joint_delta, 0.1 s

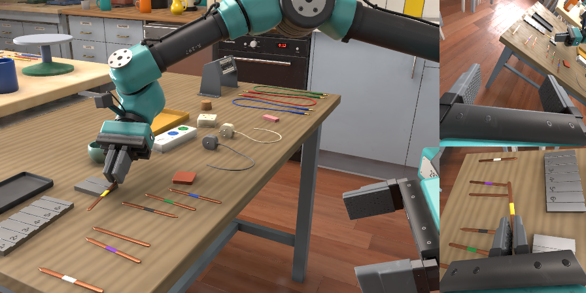R joints -4 69 49 42 54 83, 835 -37 859, 20 80 -56, 97 -24 0, 7. L joints 32 25 140 137 54 6, 493 301 944, 91 -22 -36, -14 -96 25, 94. Camera 659 683 1214, -3 -92 -39, -100 3 1

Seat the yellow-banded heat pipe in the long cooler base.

R496504494520471497493
